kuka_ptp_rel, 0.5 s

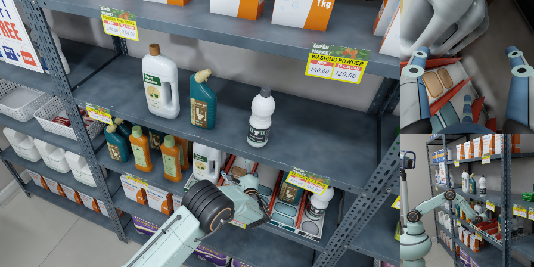R joints 26 54 89 -64 -66 99, 707 -123 144, 86 49 -15, 51 -78 38, 142, tips 0 -82 147, 71 41 146, -71 41 147. Torso joints 313. Base. Camera -69 -287 1071, 66 30 -69, 41 -91 0

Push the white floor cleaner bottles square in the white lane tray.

PTP_REL {A1 -2.18, A2 -10.00, A3 26.73, A4 22.46, A5 -5.11, A6 -7.34}
